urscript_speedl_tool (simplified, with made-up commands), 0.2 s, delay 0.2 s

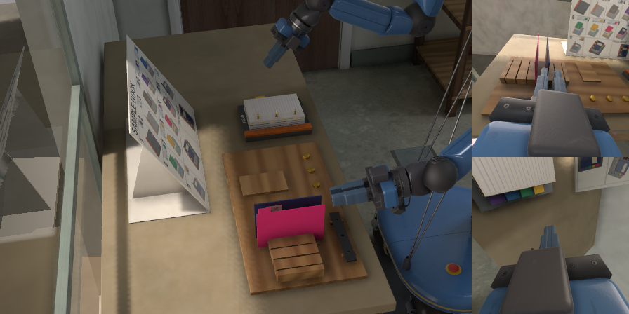R 45 1000 1603, -63 76 -15, -76 -64 -11, 0. L 172 1004 1053, -98 18 -7, -5 7 100, 14. Base. Camera 1109, -3 64 77, 100 5 0

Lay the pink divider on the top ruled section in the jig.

right: speedl(in_tool([0.000, 0.000, 0.000, 0.00, 0.00, 0.00]), a=5)
right: rq_move(255)
left: speedl(in_tool([-0.007, -0.038, 0.008, 0.07, 0.08, -0.13]), a=5)
left: rq_move(218)
set_base([0.000, 0.000, 0.00])
